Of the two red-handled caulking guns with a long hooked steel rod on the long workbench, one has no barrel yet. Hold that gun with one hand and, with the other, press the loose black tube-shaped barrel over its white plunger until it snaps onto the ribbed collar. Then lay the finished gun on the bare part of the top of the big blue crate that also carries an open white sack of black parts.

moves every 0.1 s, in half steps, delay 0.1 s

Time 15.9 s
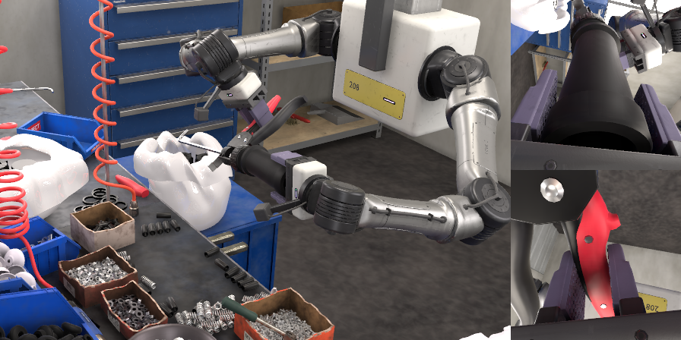C526 R516640606557582506444534575023e479627680 L523642548451512586494401511064e617654544

hold
L500500502498500500500
L495502507494500497500
L492502515491500495500
L490502519489500493500
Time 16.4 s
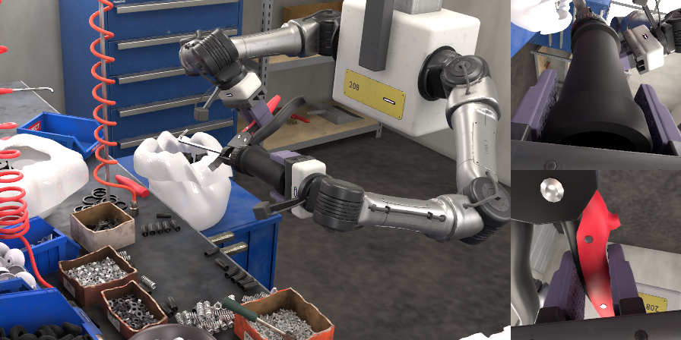C526 R516640606557582506444534575023e479627680 L522642550451516586492401514064e617653543

L490500517493500495500
L491500511496502498500
L491498507498504498500
L492496503495508495500
L492492501491508493500
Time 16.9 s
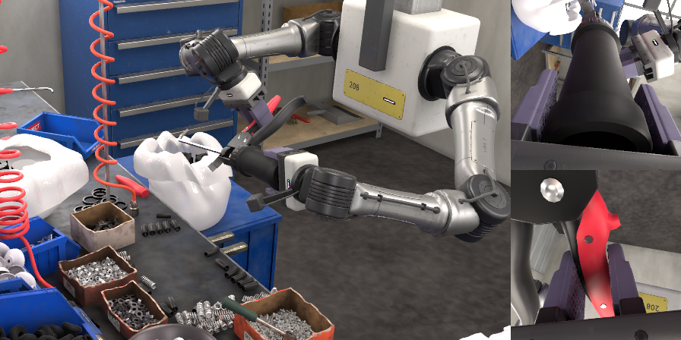C526 R516640606557582506444534576023e479627680 L520642553454522586489402519064e614651543

L496488503487502492500
L501490506487494494500
R500498500498498502500 L509496507492488501500
L511502506501486504500
L508508503509490507500e531510498
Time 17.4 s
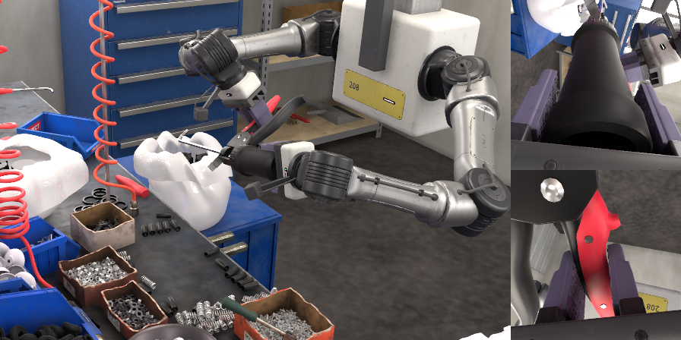C526 R516640606557582506444534575023e479627680 L520640554452530582485405527064e617650542

L502510498513498508500e514512502
R498498498 L495510495511506506500e487514506
L491504495506512501500
L492498501499508496500
L495494507493500495500
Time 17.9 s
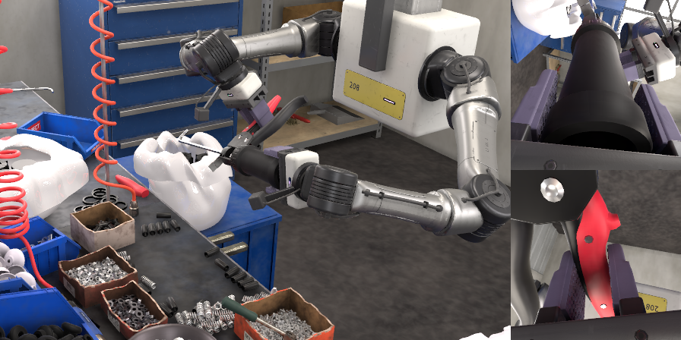C526 R516640606557582506444534575023e479627680 L520642553453522585489402519064e615651543

L494498513492498497500
L491504519
L486506526500500500500
L484508530
L484506530
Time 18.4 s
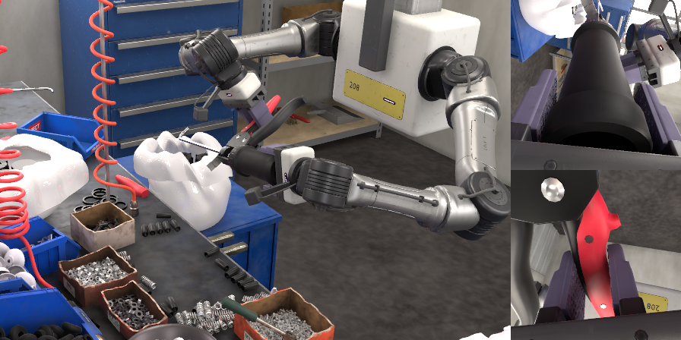C526 R515640607557582507444532577023e478626681 L518642556452527583487404523064e615651543

R506496489494498499500 L486508530
L486504528
hold
hold
hold
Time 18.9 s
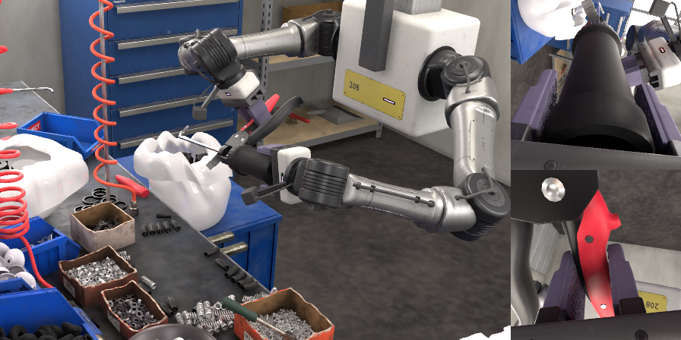C526 R515640607557582507445532577023e478627681 L517642557452526584487403523063e614651543

L498500514
L504496502
L507494493
R503498490 L510492487
L510492485
L508494485
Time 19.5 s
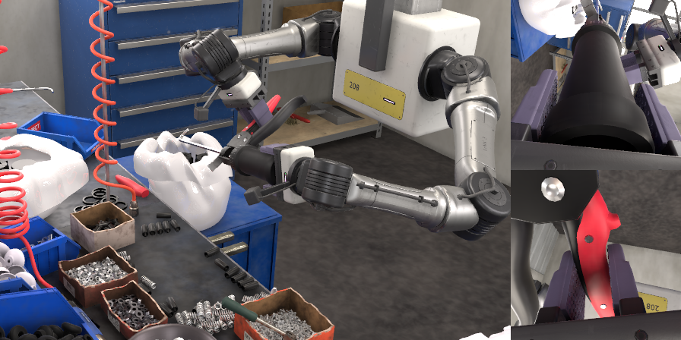C526 R516640606557582505444534575023e479627680 L519641555452527584487404523063e615650543

L506496487
hold
hold
L501500496502500500531
L498500500
L498500500
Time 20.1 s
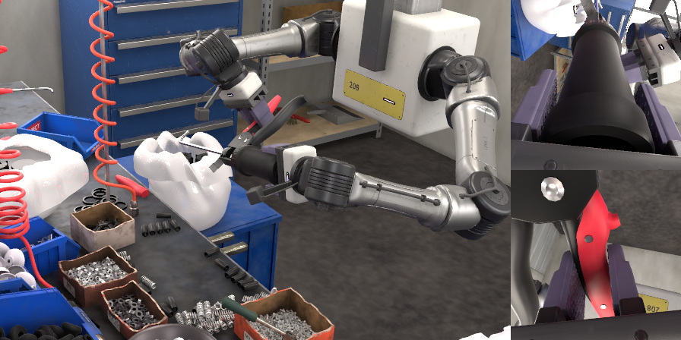C526 R516640605557582505444535575023e479627680 L520641554453527584486404524063e615650543

L498500500
hold
R498498504 L503498494
R487500523 L516490468
R472504549e475504549 L532482440e515476490
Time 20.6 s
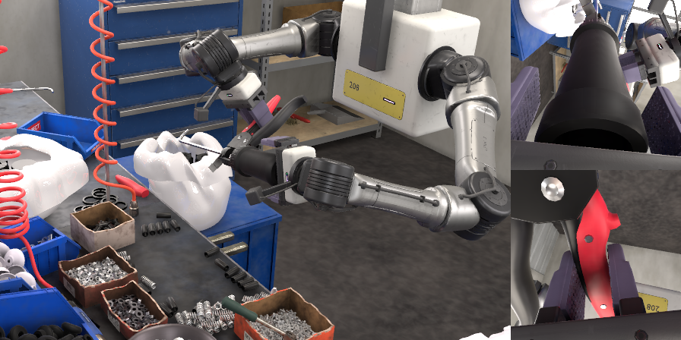C526 R515640606557582506444534576023e478627682 L520641554453527584487404523094e616650542

R456506575e466504576 L542476425
R448506592499500504500e466510590 L540476428
R444504602501500506500e469508597 L524484455
R444502604503500506500e471484603
R444500604503500506500e476472608 L500502500
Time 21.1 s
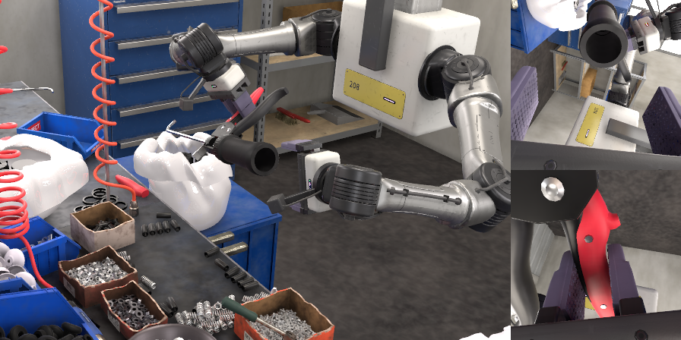C526 R504642627555583506443532576023e470628705 L528636538452527584487404523094e618645540

R442498605503500508500e484478609
R444496604503500508500e490468608
R445502602503500508500e496472608
R444498604503502508500e501476601 L500500500
R444496606503502508500e508496596 Le498500500
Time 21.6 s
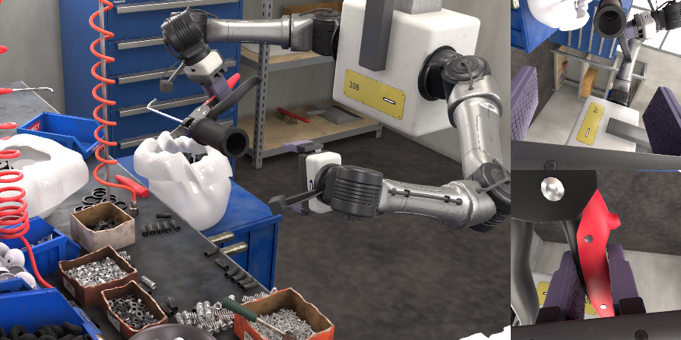C526 R490642654550586509442525577023e467621732 L528636539452527584487404523094e618645540

R446500604505502507500
R448500604503502506500
R450502604503504506500
R454502607503508506500
R460504608503514506500
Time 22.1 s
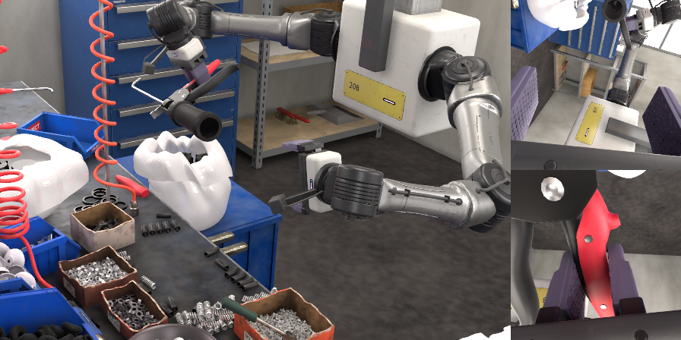C526 R476643681546588512443519580023e472623755 L528636539452527584487404523094e618645540

R464506608501518506500e542492598
R472508609499520504500e550488599
R476508610500524502500
R484512611500530502500
R488516609500534502500
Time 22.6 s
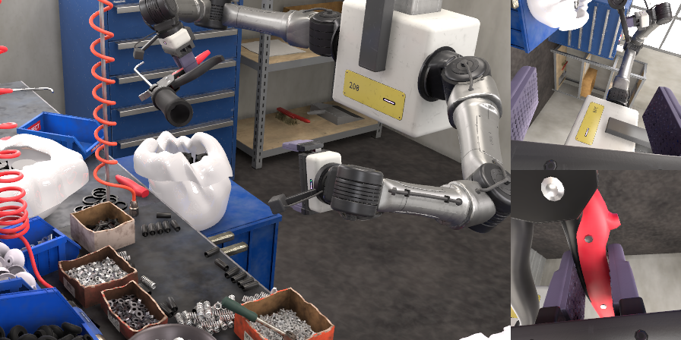C526 R469645709545589505458516589023e485621781 L528636539452527584487404523094e618645540

R493522604499536504500
R495530598499538504500
R501538589499538504500
R504544579499540504500
R507550568501540504500
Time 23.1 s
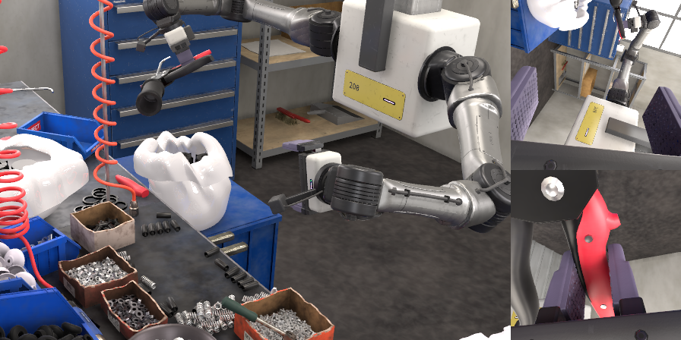C526 R468653734543590490490516598023e504618800 L528636539452527584487404523094e618645540

R508552560501540506500
R509558554501538506500
R510562550501538508500
R512566544501538508500e555490527
R513566540501540508500e550494523
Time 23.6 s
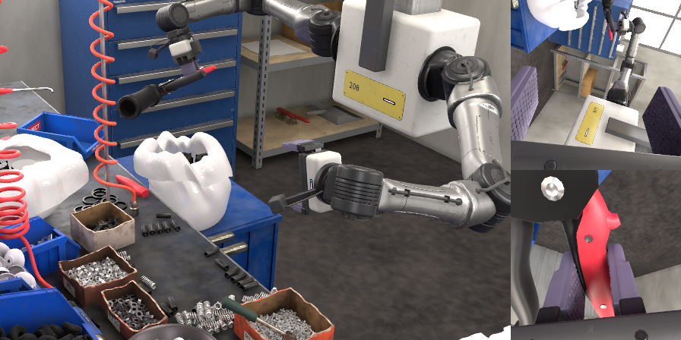C526 R470668749534591477524515596023e520615809 L528636539452527584487404523094e618645540

R513570538503540508500
R512574536503538508500
R510584532505536511500
R507590525508534513500
R502594514512530516500
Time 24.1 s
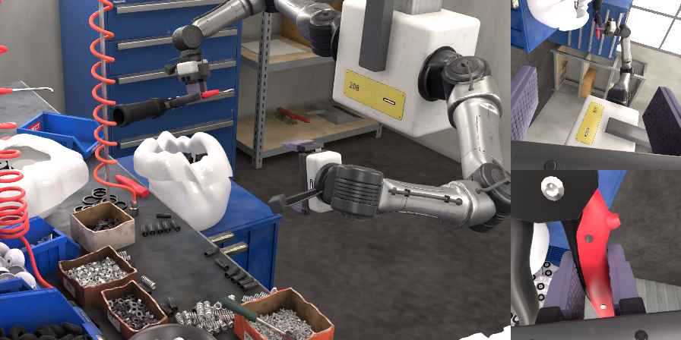C526 R473689758519594470554515582023e527613813 L528636539452527584487404523094e618645540

R497594506514524518500
R495592495516516518500e464518485
R491590489516512520500
R488590484518510520500
R488590484518510520500
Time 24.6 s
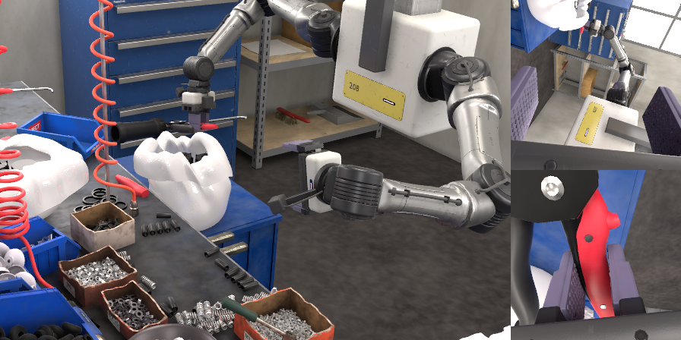C526 R473714758500598479566515573023e517617808 L528636539453527584486404523094e618645540

R488582484518508518500
R491570489518506516500
R493552493516504514500
R492538497514504514500
R494530499512502514500
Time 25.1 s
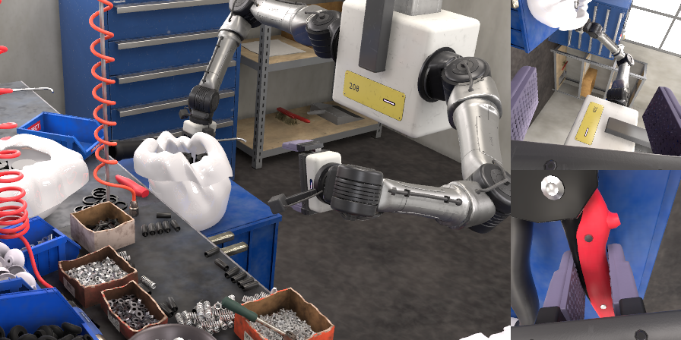C526 R471732755486599493569515571023e505624801 L528636539453527584487404523094e618645540

R496528499513502512500
R496524499513502510500
R494518499509502507500
R496510501505500507500
hold
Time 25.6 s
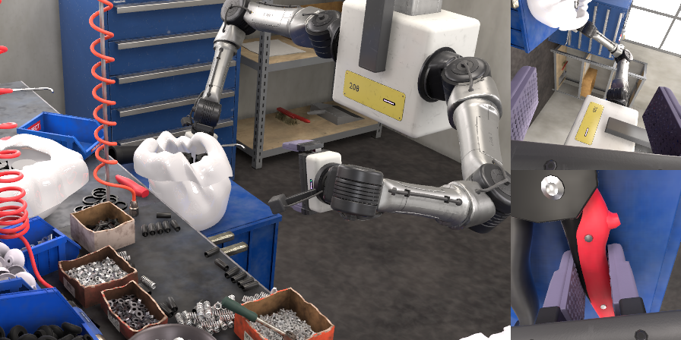C526 R470739754479598502569514571023e501628797 L528636539453527584487404523094e618645540

hold
hold
R498502502504500501516
hold
hold
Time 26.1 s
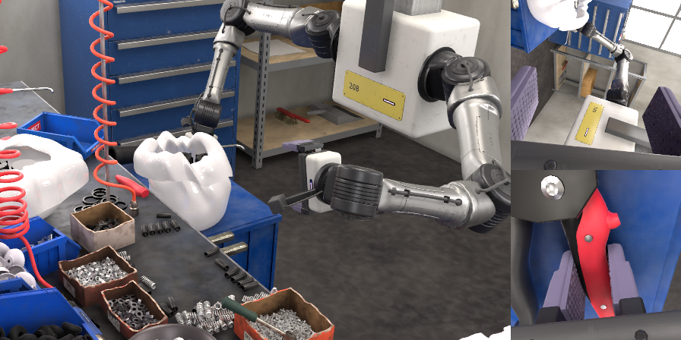C526 R470739754479598503569513571023e501629797 L528636539452527584487404523094e618645540

hold
hold
hold
R507500509
R511484507
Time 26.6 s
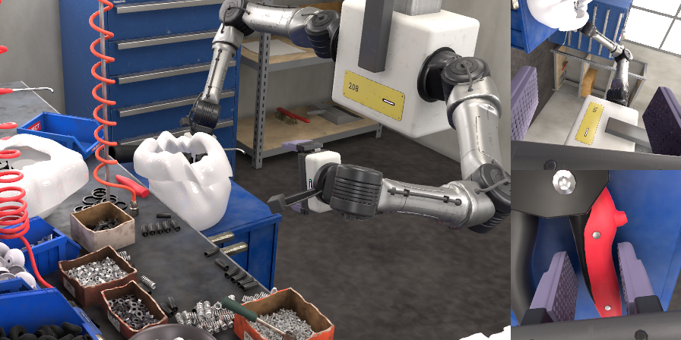C526 R469739753478598503569513571039e501629797 L528636538452527584487404523094e618645540

R512460502
R508440497
R504432497
R502426498
R500428500
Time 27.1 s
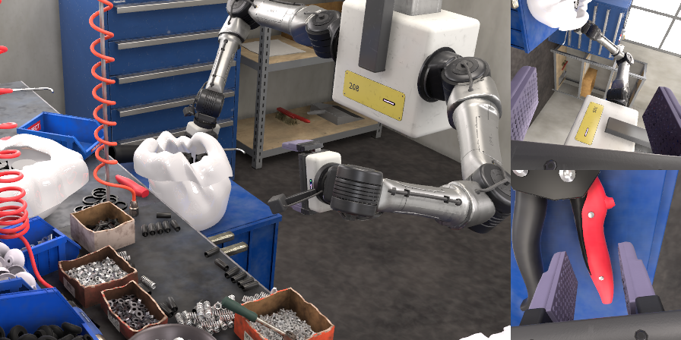C526 R471726754478597503569513571039e509621804 L528636539452527584487404523094e618645540

R500454500
hold
R500498498
hold
R500500500
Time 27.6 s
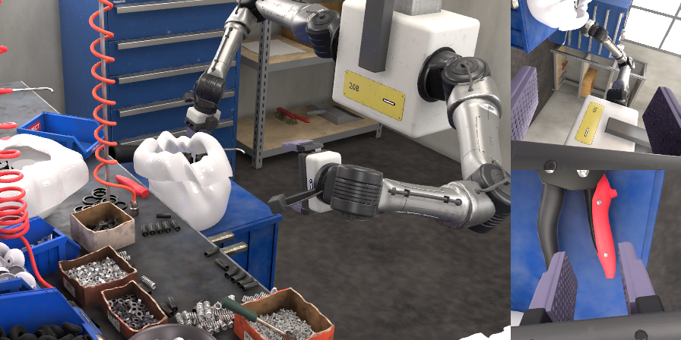C526 R471718754478598503569513571039e512619806 L528636539452527584487404523094e618645540

hold
hold
hold
hold
hold
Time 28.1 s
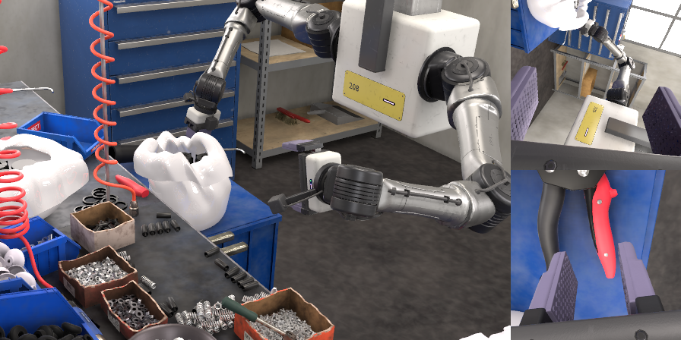C526 R471718754478598503569513571039e512619806 L528636539453527584487404523094e618645540

hold
hold
hold
hold
hold
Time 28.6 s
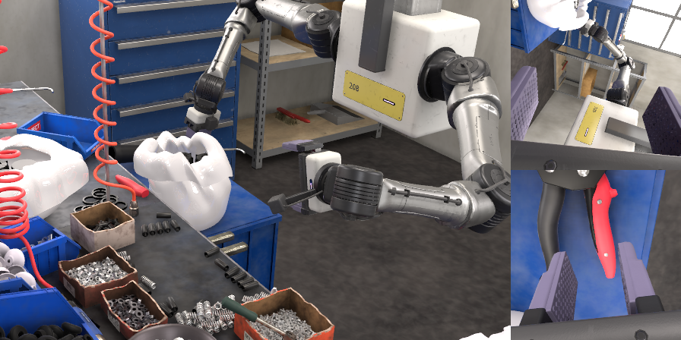C526 R471718754478598503569513571039e512619806 L528636539453527584487404523094e618645540

done
